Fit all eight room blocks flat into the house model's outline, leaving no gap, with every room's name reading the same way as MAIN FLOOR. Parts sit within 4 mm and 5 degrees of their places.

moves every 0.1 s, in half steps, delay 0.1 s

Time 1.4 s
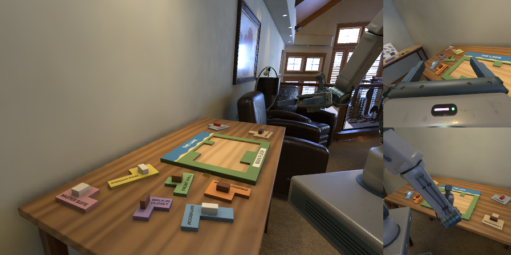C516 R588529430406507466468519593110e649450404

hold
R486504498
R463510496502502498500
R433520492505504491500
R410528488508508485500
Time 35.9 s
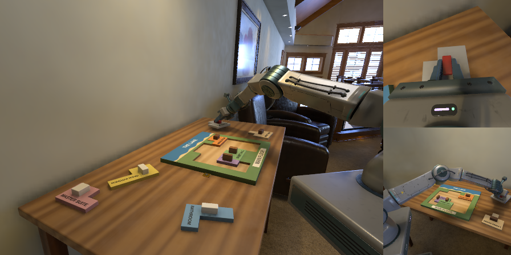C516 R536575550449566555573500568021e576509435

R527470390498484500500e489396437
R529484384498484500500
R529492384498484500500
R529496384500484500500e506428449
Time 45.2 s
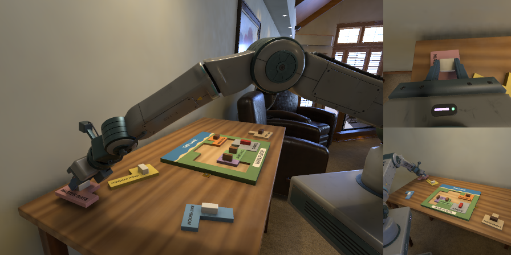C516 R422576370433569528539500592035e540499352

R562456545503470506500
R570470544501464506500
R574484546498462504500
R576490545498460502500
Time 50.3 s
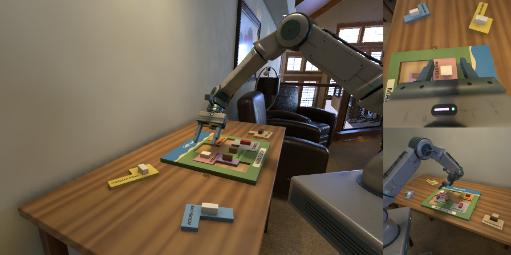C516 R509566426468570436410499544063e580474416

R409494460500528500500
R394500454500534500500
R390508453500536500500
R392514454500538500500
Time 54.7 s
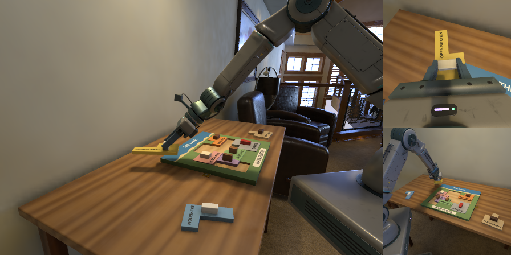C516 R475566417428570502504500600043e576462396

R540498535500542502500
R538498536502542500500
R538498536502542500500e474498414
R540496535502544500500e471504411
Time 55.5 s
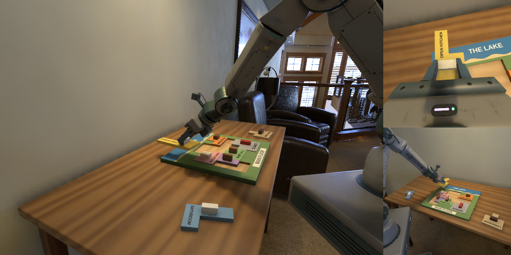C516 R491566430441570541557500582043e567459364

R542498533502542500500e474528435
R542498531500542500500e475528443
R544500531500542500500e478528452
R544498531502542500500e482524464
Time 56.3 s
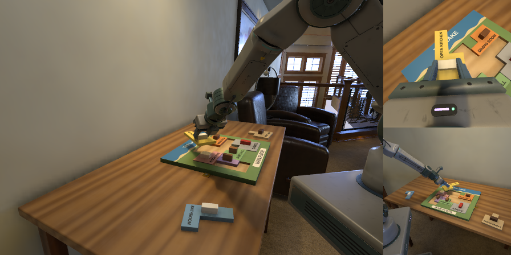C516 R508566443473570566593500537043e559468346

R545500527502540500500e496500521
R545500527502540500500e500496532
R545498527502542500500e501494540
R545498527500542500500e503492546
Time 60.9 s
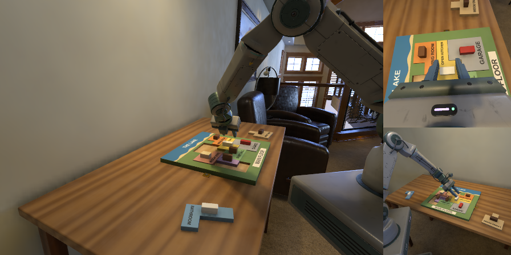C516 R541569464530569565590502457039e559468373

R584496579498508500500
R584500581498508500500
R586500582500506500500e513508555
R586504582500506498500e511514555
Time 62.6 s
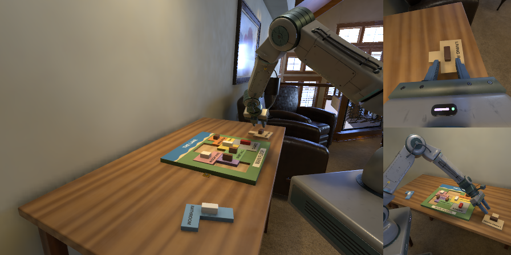C516 R587571508539570560584500446039e571473407

R524536535
R529542543
R527542537
R519534528
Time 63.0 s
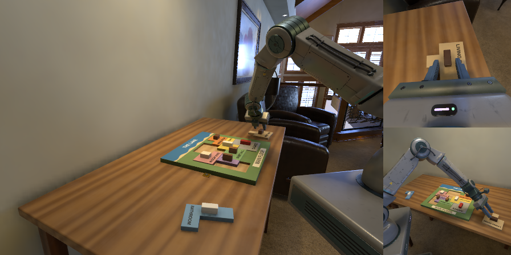C516 R591577514539570560584500446039e571479413

R510520517
hold
R502502502
hold
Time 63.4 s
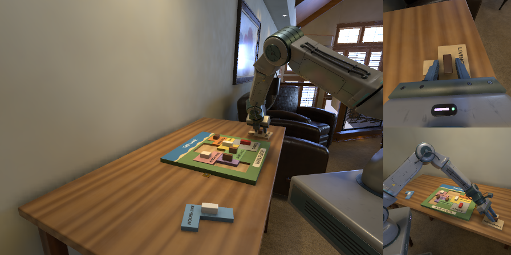C516 R594582518539570560584500446039e571483417

R502500500500500500461
hold
hold
hold
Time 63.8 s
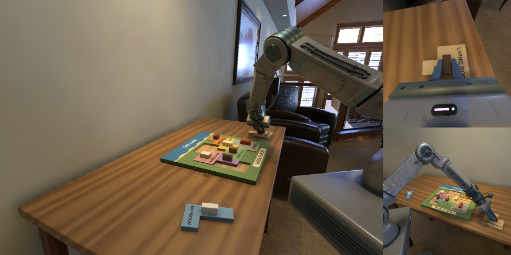C516 R594582518539570560584500446019e571483417

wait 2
R498478498
R496458496500498500500
R487446491500490500500
R478452484500480500500
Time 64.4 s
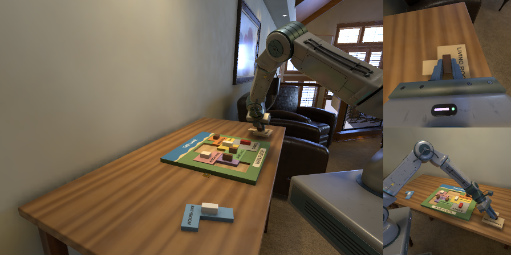C516 R593577518538570561585500447019e573480416

R468462482500470500500
R468472482500464500500
R466482482500460500500
R465486480500460500500
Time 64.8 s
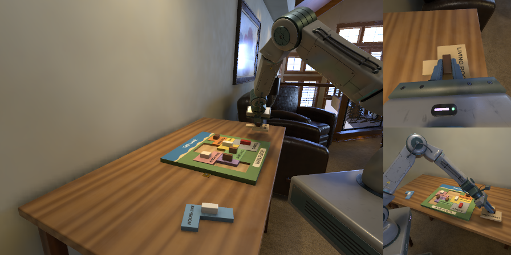C516 R588570515524570568594500466019e574472409

R463488478500460502500
R465492478500460502500e461510462
R463494478500460500500e464514468
R463496478500460500500e471514473
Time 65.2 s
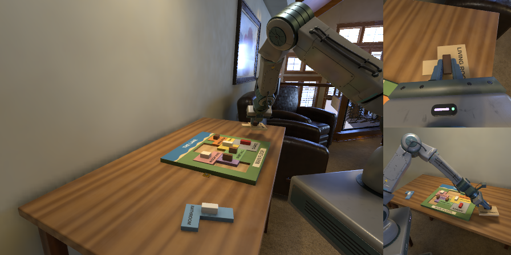C516 R580568510504570572600500494019e567472401

R463498476500460500500e480512480
R465500476500460500500
R463498476500458500500
R465500474500458500500
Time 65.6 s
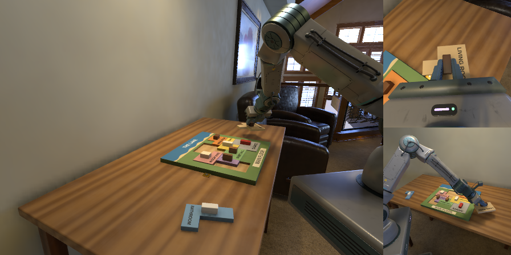C516 R573568505484570570598500522019e562475397

R463500474500460502500
R463500474500460502500
R463498474500460500500
R464500472500458500500e505498509
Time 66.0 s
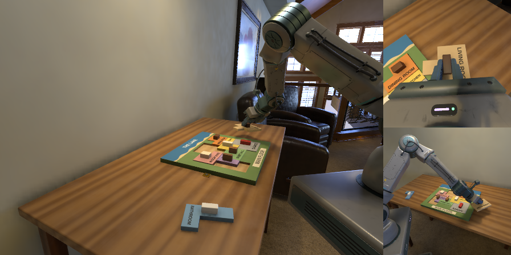C516 R565568500465569563587500549019e563474397

R464500472500458500500e505500511
R466500472498460500500e508500513
R466500472498460500500e510498513
R466500470500460500500e510500515
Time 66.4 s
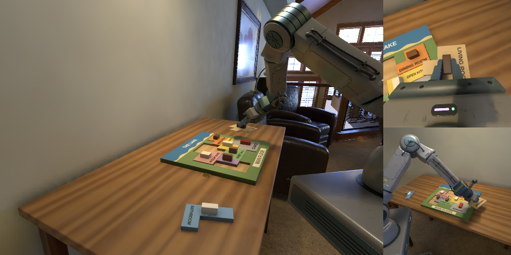C516 R558568494449570551570500571019e564474399

R464500470500458502500e508502515
R464500470500458502500e506504515
R468498470500460500500e506506515
R468498470500460500500e504506514
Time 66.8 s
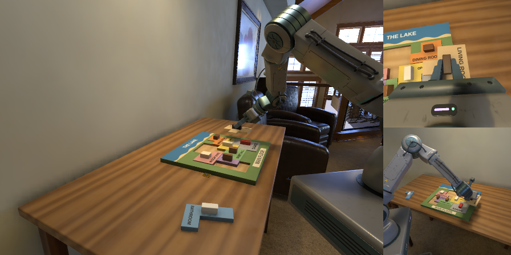C516 R551568488436569534547500588019e566474402

R468498470498460500500
R468500470498458500500
R468500470500458500500
R468500470500460500500
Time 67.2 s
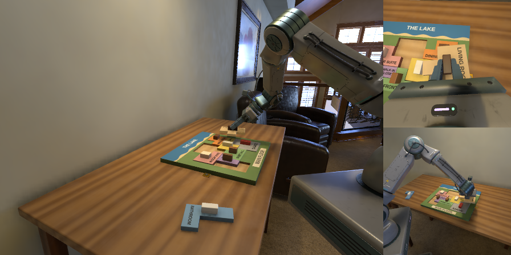C516 R545568482430570515520500598019e567475404

R470498469500460500500e495516513
R470498469500460500500e493518511
R470498469500458502500e495518513
R470500469500458502500e497516512
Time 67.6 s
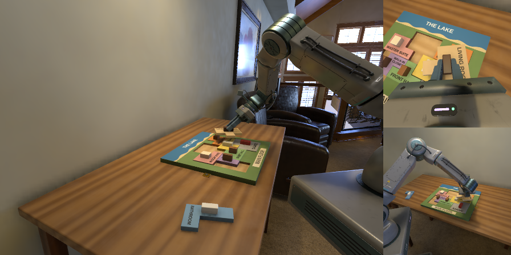C516 R539568475429570495492500600019e566478407

R474500469500460500500e495518513
R472500469500460500500e493518509
R472498469500460500500e493520511
R474500471498460500500e491522511
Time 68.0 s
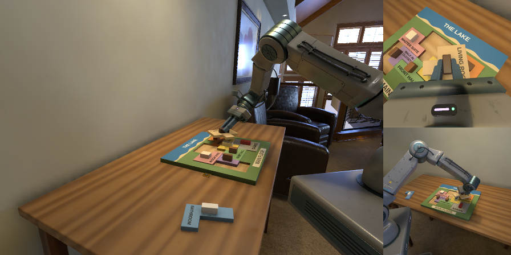C516 R533568469433570475464499593019e565481409

R474500471498460500500
R474498471500458500500
R474500469500458500500
R476498471500460502500
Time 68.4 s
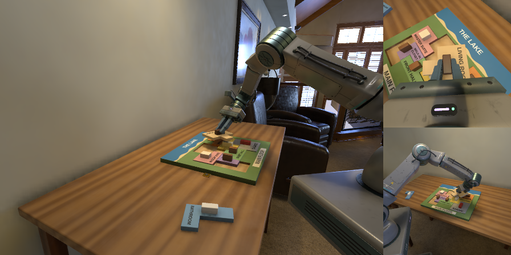C516 R528568463443570457439500579019e563486411

R476500471500460502500
R477502473500460500500e484530504
R474504471500460500500e482534502
R474508471498464500500
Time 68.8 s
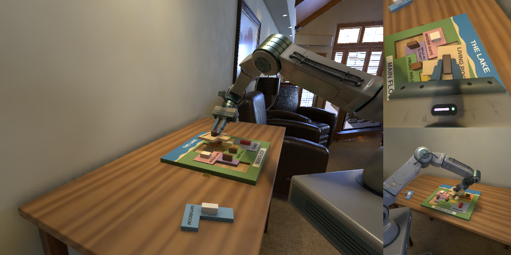C516 R523568457457570443420500560019e561490412

R472514471500472502500
R470524471500482500500
R478530480500490500500
R489532491
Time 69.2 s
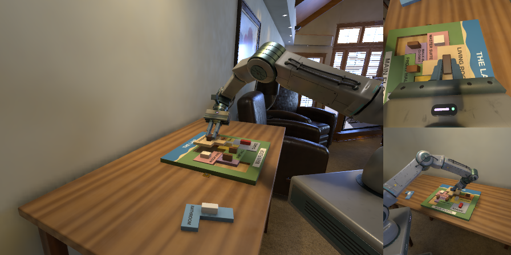C516 R517572451468570436410500544019e558496412

R498522498
hold
R500502500
hold
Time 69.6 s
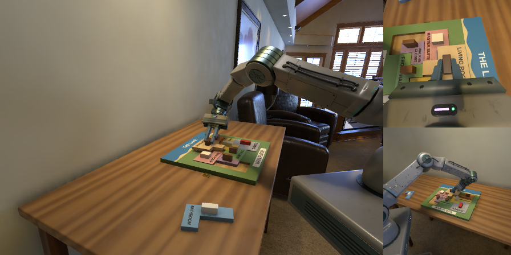C516 R517576450468569435410500544019e557498412

hold
hold
R506500499
R508502499502500502500
R508504499
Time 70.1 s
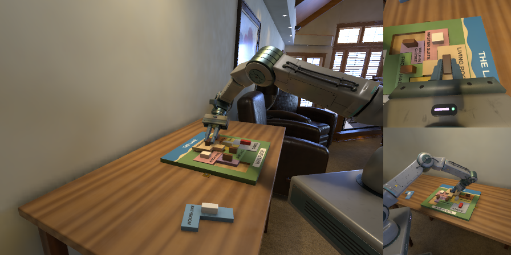C516 R517576451468569435410500544019e557498412

hold
R500506500
R500512500
R500516500
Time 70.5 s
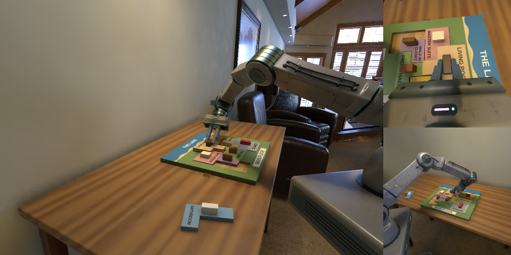C516 R518577451468570436410499544019e557498412

R500514500
R500510500
R500508500
Re494508499
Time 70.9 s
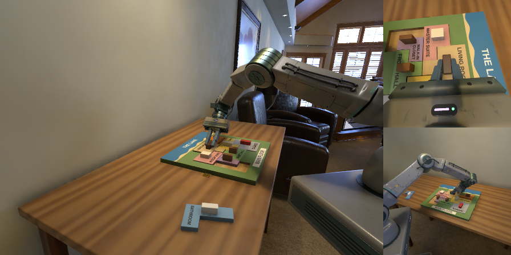C516 R518580451468570436410499544019e557500412

hold
hold
hold
R502500500500498500512
hold
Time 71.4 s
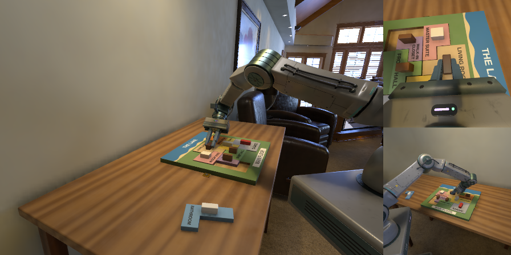C516 R518580451468570436410499544019e556501412

hold
hold
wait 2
R500474500
R500448496500500500528
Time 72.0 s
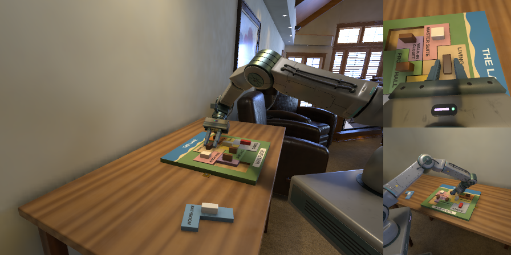C516 R518580451469570436410499543031e556501412

R498430482
R498436462
R494458432502494498500e489448439
R495480406502490498500e481452422
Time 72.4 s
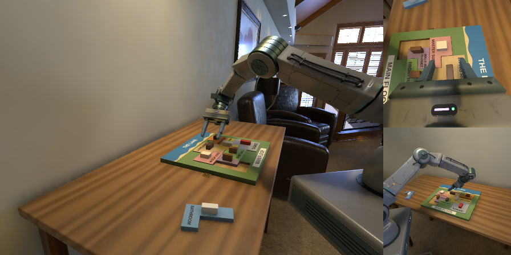C516 R517568446468570436410499543059e557492408

R493496388502486498500e480456414
R494498382504486498500e488452413
R494500382504486498500e492456412
R492500382504486498500e496460414
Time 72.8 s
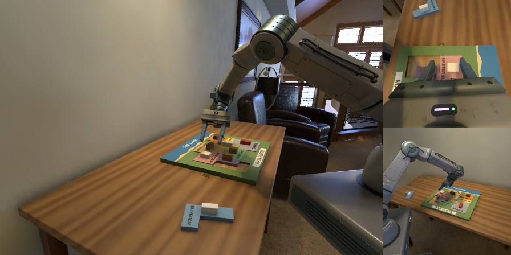C516 R516567424475572435406499535059e554482391

R494500384504486498500e500464417
R494502382504486498500e506466417
R494502382504486498500e509468420
R492504382504484500500e511472422
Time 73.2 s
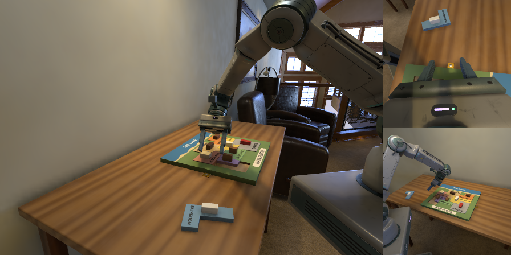C516 R515567400482574435403499526059e554474374

R492504384504484500500e513474426
R494506384504486498500e516478430
R493508392502488498500e515482436
R494510402502490500500e514488444
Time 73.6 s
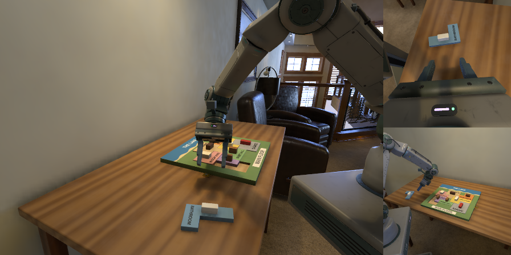C516 R513568376490576436401500516059e557469359

R495512424502492500500e511494456
R497510444e508496467
R498506470
R499502488
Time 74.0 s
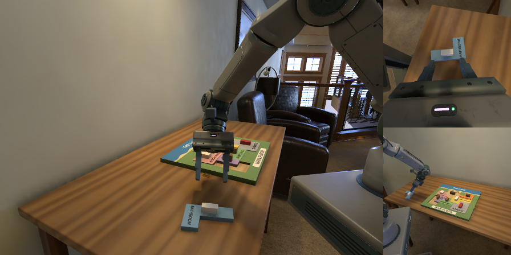C516 R513570362493577436401500511059e559467349

hold
hold
R498514484500498500500
R496532466
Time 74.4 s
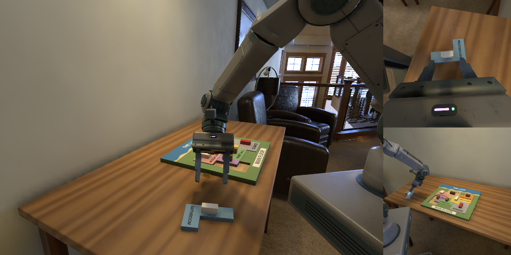C516 R512571361493576436401500511059e559467349

R495546454
R495550456
R496542464
R499530474
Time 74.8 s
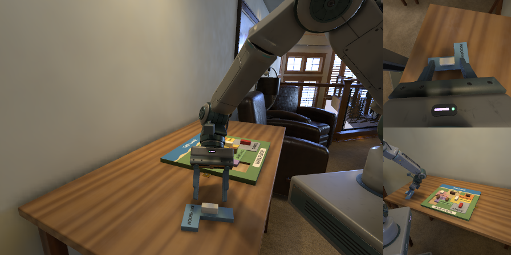C516 R511580352493576436401500510059e557471346

R499514488
hold
hold
R500500500500500500469
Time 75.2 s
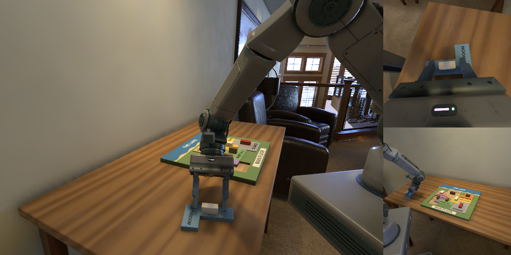C516 R511583350493576436401500510059e555473344

hold
hold
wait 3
Re503494510
Re509480539
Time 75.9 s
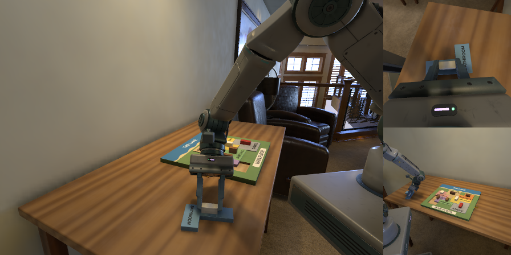C516 R511583350493576436401500510039e555473344

R502500500e516470565
Re519470576
Re519476578
R502500500500498500500e519482576
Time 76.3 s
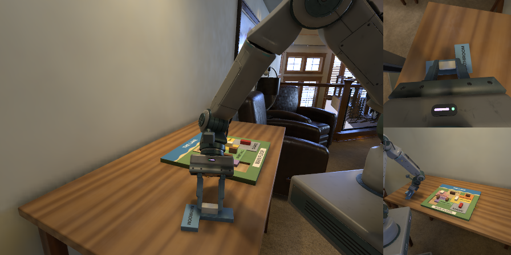C516 R511583350493577436401500511039e558468355

Re519486574
Re517490573
Re517494573
Re518498570
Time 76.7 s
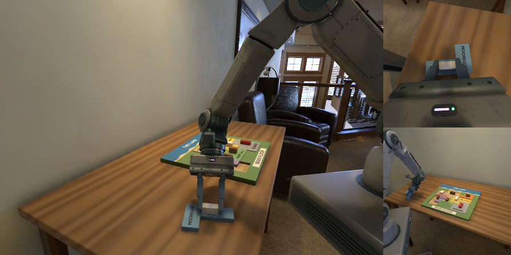C516 R511583350494577436400500510039e561465370

R500502498e518504570
Re518506568
Re516510569
Re518512568
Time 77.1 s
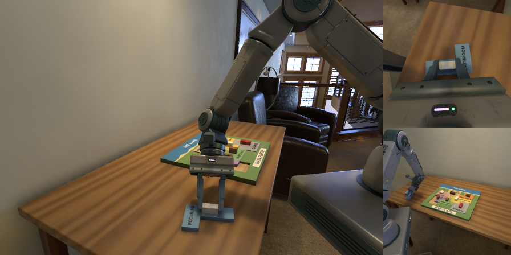C516 R511583350493577436401500510039e565465383

Re518516566
Re518520564
Re518522564
Re515526563
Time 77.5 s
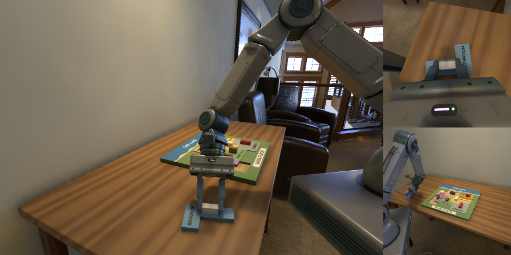C516 R511583350493577436401500510039e569468396

R502502498e515528561
Re515530557
Re515534555
R500500498500498500500e514536553
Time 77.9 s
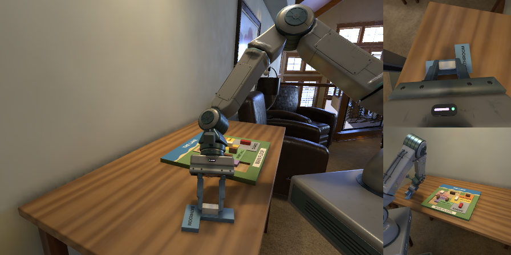C516 R511583350493577436401500511039e572473408

Re514540553
Re514540551
Re516542548
R502492502e516530536
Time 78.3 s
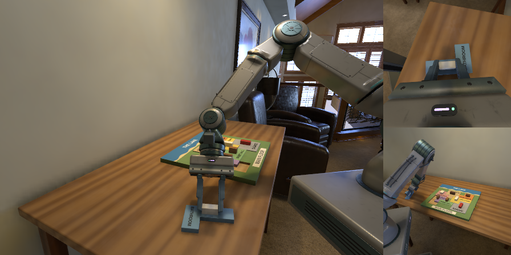C516 R511583350494577436400500510039e575480418

R502472502500502500500e520502518
R500458504500508500500
R499458508500518500500
R499468512500528500500
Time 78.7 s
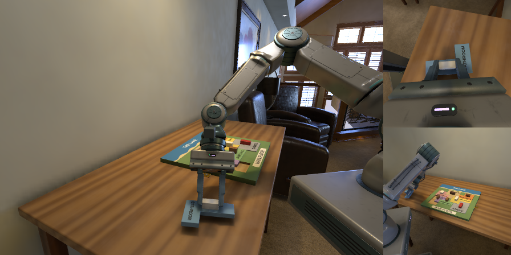C516 R511578350492577436401500512039e579482423

R497474512500536500500
R498478514500540500500
R498482518500540500500
R499484522500540500500
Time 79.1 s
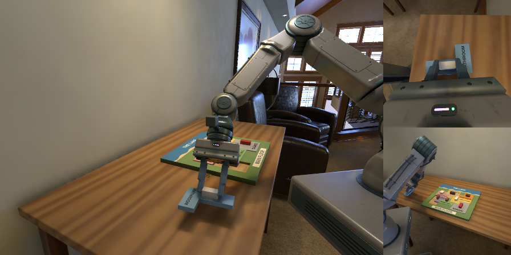C516 R511572353478577440406500534039e586473421

R499486524500542500500
R499490524500542500500
R501492526500542500500
R501494528500542500500
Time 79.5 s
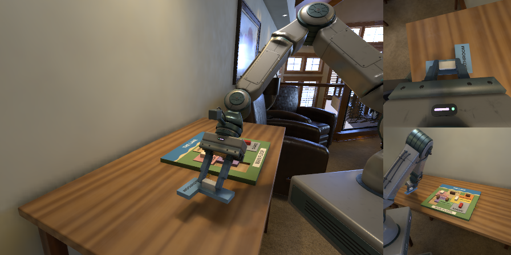C516 R510569358462577448420500560039e592466418

R501494528500542500500
R501496528502540500500
R501498528502540500500
R504498530502542502500
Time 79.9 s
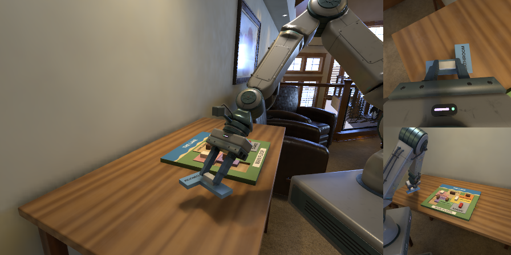C516 R510568363449577461440500580039e596461414

R504498530500542502500
R504498530500542500500
R504500530500540500500
R506500530502540500500e495476458
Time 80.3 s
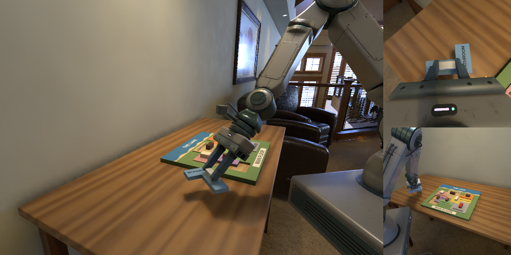C516 R511568369439576478466500594039e598456409

R508500531502542500500
R507498529500542500500
R507500529500542500500
R508500531502542500500
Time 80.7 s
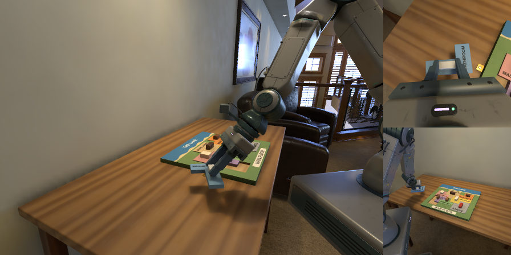C516 R512568375436576496494500600039e597452401

R507500529502542500500
R510500531500542500500
R512500531500540500500
R512500531500540500500
